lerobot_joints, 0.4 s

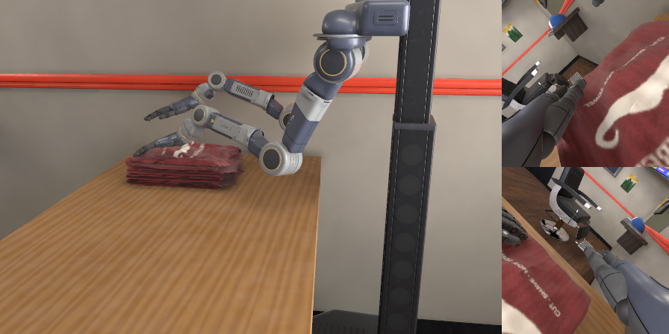R joints 7 43 -7 67 26 -61 -24, 694 -157 931, 24 10 -97, 89 37 26, 30, tips 56 104 75, 27 143 97, 4 154 102, -18 144 98, -39 123 85. L joints -8 32 -19 71 -10 -55 26, 645 41 856, 24 -2 -97, -97 7 -24, 23, tips 56 -104 74, 27 -138 103, 4 -146 110, -18 -140 103, -40 -122 85. Torso joints 595. Base. Camera -41 1492 1309, 25 -93 -28, -97 -26 0
{"right_j1.pos": 7.0, "right_j2.pos": 43.4, "right_j3.pos": -7.2, "right_j4.pos": 66.6, "right_j5.pos": 25.5, "right_j6.pos": -61.3, "right_j7.pos": -24.3, "right_grip.pos": 31, "right_thumb_x.pos": 55.7, "right_thumb_y.pos": 103.7, "right_thumb_z.pos": 74.8, "right_index_x.pos": 26.8, "right_index_y.pos": 143.2, "right_index_z.pos": 96.9, "right_middle_x.pos": 4.4, "right_middle_y.pos": 153.5, "right_middle_z.pos": 101.9, "right_ring_x.pos": -17.5, "right_ring_y.pos": 144.4, "right_ring_z.pos": 97.9, "right_little_x.pos": -39.5, "right_little_y.pos": 123.3, "right_little_z.pos": 84.6, "left_j1.pos": -7.6, "left_j2.pos": 32.4, "left_j3.pos": -18.7, "left_j4.pos": 70.8, "left_j5.pos": -10.3, "left_j6.pos": -54.6, "left_j7.pos": 26.1, "left_grip.pos": 24, "left_thumb_x.pos": 55.7, "left_thumb_y.pos": -104.1, "left_thumb_z.pos": 74.1, "left_index_x.pos": 27.0, "left_index_y.pos": -138.1, "left_index_z.pos": 102.5, "left_middle_x.pos": 4.3, "left_middle_y.pos": -145.6, "left_middle_z.pos": 110.1, "left_ring_x.pos": -18.2, "left_ring_y.pos": -139.7, "left_ring_z.pos": 102.7, "left_little_x.pos": -39.6, "left_little_y.pos": -122.2, "left_little_z.pos": 85.0, "t1.pos": 595.0, "forward.pos": 0.0, "left.pos": 0.0, "turn_left.pos": 0.0}

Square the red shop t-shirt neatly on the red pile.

{"right_j1.pos": 7.0, "right_j2.pos": 43.4, "right_j3.pos": -7.2, "right_j4.pos": 66.6, "right_j5.pos": 25.5, "right_j6.pos": -61.3, "right_j7.pos": -24.3, "right_grip.pos": 31, "right_thumb_x.pos": 55.8, "right_thumb_y.pos": 104.0, "right_thumb_z.pos": 74.9, "right_index_x.pos": 26.6, "right_index_y.pos": 143.5, "right_index_z.pos": 96.9, "right_middle_x.pos": 3.9, "right_middle_y.pos": 153.0, "right_middle_z.pos": 101.6, "right_ring_x.pos": -17.6, "right_ring_y.pos": 144.4, "right_ring_z.pos": 98.0, "right_little_x.pos": -40.2, "right_little_y.pos": 123.0, "right_little_z.pos": 84.0, "left_j1.pos": -6.4, "left_j2.pos": 35.2, "left_j3.pos": -17.8, "left_j4.pos": 77.1, "left_j5.pos": -5.4, "left_j6.pos": -64.6, "left_j7.pos": 20.7, "left_grip.pos": 30, "left_thumb_x.pos": 55.4, "left_thumb_y.pos": -104.1, "left_thumb_z.pos": 75.1, "left_index_x.pos": 27.0, "left_index_y.pos": -143.3, "left_index_z.pos": 97.4, "left_middle_x.pos": 4.1, "left_middle_y.pos": -152.9, "left_middle_z.pos": 102.4, "left_ring_x.pos": -18.1, "left_ring_y.pos": -144.6, "left_ring_z.pos": 97.8, "left_little_x.pos": -39.2, "left_little_y.pos": -122.8, "left_little_z.pos": 85.5, "t1.pos": 595.2, "forward.pos": 0.0, "left.pos": -0.1, "turn_left.pos": 0.0}
